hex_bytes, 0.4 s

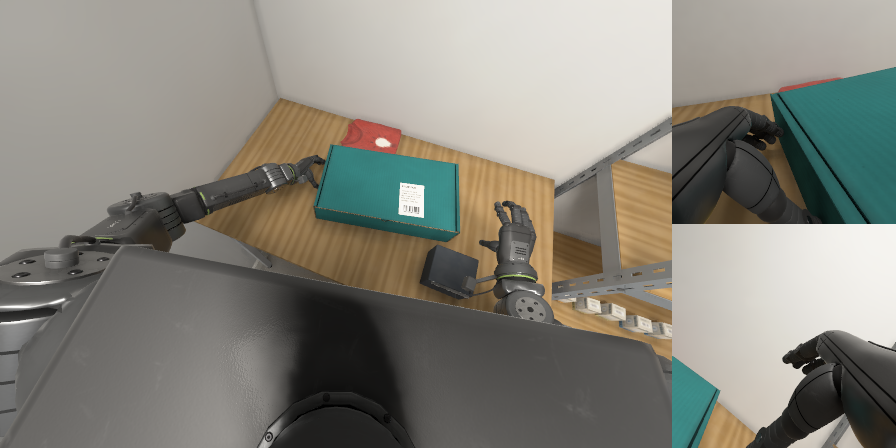R 360 474 210, 17 67 73, 15 -75 65, 81, tips 13 -11 103, 18 86 105, 3 90 105, -11 90 102, -24 88 86. L -51 641 471, 60 80 5, -15 17 -97, 81, tips 13 9 103, 18 -89 104, 4 -90 105, -10 -90 102, -24 -88 86. Base. Camera 1490, 0 91 41, 100 0 0

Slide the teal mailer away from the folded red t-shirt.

7FC7FF8018008008000008008008008008008008008008008008008008008008009407F88E27D580A8300008087E081380380680C800800800800800800800800800800800800
